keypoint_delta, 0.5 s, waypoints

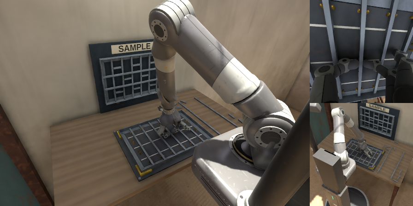R 116 665 726, 15 99 8, 86 -17 49, 9, tips 0 -18 156, 30 95 176, 0 14 160, -30 108 170. Base. Camera 680, 2 53 85, 100 -3 0

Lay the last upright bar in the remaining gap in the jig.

R500496500493501496507498504t500493502i500507496m500504500r500504497 B500500500
